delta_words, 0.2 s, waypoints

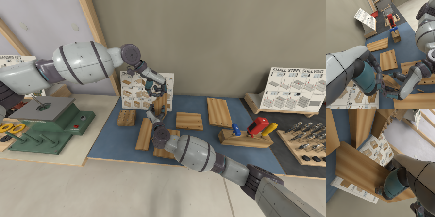R -18 515 523, 43 -1 90, -90 1 43, 11, tips 23 40 153, 31 71 154, 8 72 153. L -38 400 486, -4 100 -7, -98 -5 -20, 0, tips 24 -49 133, 28 -64 134, 9 -54 89. Base. Head 5 46. Camera 1436, 0 72 70, 100 0 0

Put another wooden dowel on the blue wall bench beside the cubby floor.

R down 1 tipaway 0 close 11t505539483i498477490m499485492 L left 1 down 18 near 1 tipaway 0t500500499i500500501m500500496 B500500500
